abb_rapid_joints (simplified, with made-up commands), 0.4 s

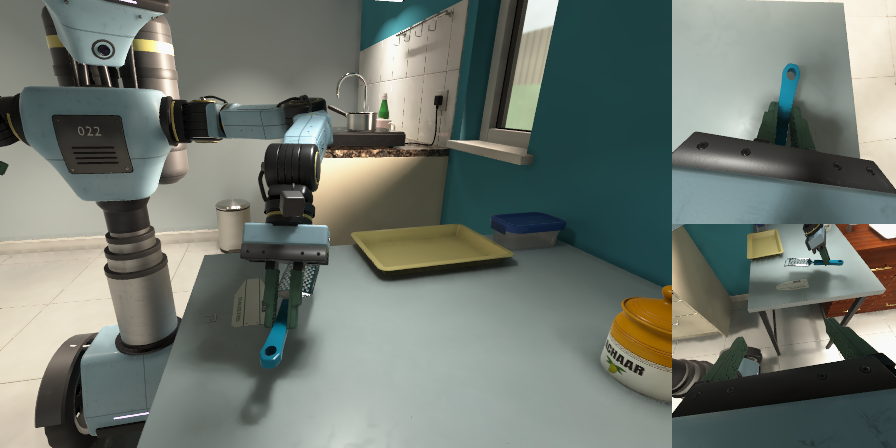R joints 53 27 -27 114 -87 85 -26, 412 -40 230, 4 85 -53, 99 2 10, 110. L joints 95 54 -106 72 -84 47 1, 629 393 66, 52 -15 -84, -28 -96 -1, 18. Torso joints 129. Camera 1000 380 328, -92 21 -34, 21 98 2
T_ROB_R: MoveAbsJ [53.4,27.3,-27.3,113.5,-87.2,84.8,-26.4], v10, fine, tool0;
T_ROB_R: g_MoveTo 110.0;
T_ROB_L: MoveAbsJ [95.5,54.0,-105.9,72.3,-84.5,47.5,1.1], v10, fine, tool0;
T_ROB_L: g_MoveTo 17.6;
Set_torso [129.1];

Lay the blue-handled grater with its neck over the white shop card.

T_ROB_L: MoveAbsJ [92.8,52.6,-100.3,70.6,-74.7,52.0,-21.6], v150, fine, tool0;
T_ROB_L: g_MoveTo 0.0;
